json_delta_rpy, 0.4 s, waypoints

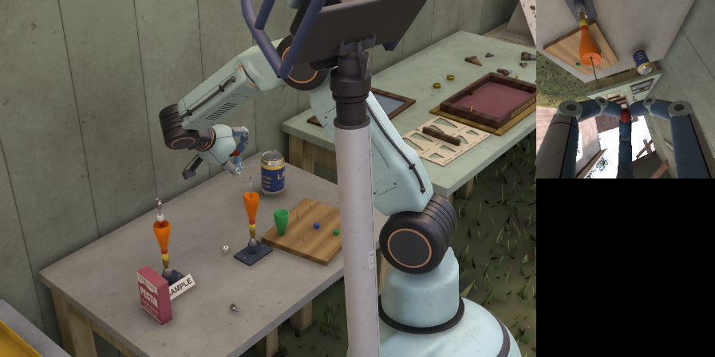R 505 -4 279, 20 -75 -63, 73 -32 61, 12, tips 0 -15 132, 13 7 133, -12 6 132. Base. Camera -665 917 1119, 65 -56 -52, -66 -75 -2

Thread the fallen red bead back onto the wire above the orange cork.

{"arm": {"position": {"x": -12.9, "y": -8.7, "z": -0.3}, "rotation": {"roll": -14.1, "pitch": 3.0, "yaw": 10.0}, "grip": 0.00, "thumb": {"thumb_x": 0.0, "thumb_y": 2.6, "thumb_z": -0.9}, "index": {"index_x": -3.5, "index_y": -2.5, "index_z": -1.9}, "middle": {"middle_x": 2.7, "middle_y": -1.5, "middle_z": -1.6}}, "base": {"forward": -0.1, "left": 0.0, "turn_left": 0.0}}
